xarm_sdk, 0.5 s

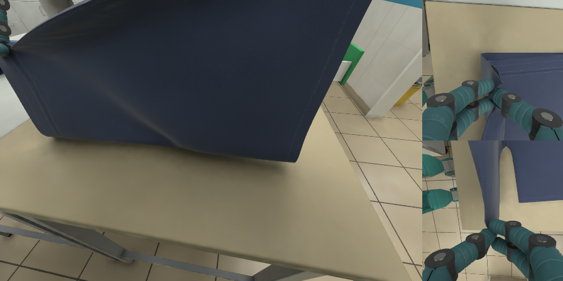R 391 -118 485, -12 2 -99, 98 -15 -12, 0, tips 0 -6 146, 12 4 147, -12 5 147. L 446 303 368, 2 -1 -100, 99 -16 2, 0, tips 0 7 146, 12 -6 148, -12 -5 148. Base. Head 0 46. Camera 189 0 435, 70 0 -72, 0 -100 0
right.set_servo_cartesian([390.8, -117.8, 484.7, -173.1, 0.0, 81.4])
right.set_gripper_position(0)
right.move_thumb(0.0, -5.5, 146.1)
right.move_index(11.5, 4.2, 147.4)
right.move_middle(-11.5, 5.4, 146.9)
left.set_servo_cartesian([445.9, 303.1, 368.1, 179.1, 0.3, 80.8])
left.set_gripper_position(0)
left.move_thumb(0.0, 7.4, 146.4)
left.move_index(11.5, -6.3, 147.6)
left.move_middle(-11.5, -5.3, 147.5)
base.move(0.0, 0.0, 0.0)
head.move(0.1, 45.8)

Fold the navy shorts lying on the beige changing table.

right.set_servo_cartesian([437.7, -123.9, 484.7, -176.2, -0.3, 81.3])
right.move_thumb(0.0, 20.8, 130.6)
right.move_index(11.5, -17.0, 136.3)
right.move_middle(-11.5, -14.1, 136.3)
left.set_servo_cartesian([481.0, 299.5, 368.2, 178.4, 0.2, 80.8])
left.move_thumb(0.0, -20.0, 130.0)
left.move_index(11.5, 14.6, 136.1)
left.move_middle(-11.5, 15.9, 136.0)
base.move(0.0, 0.1, 0.0)
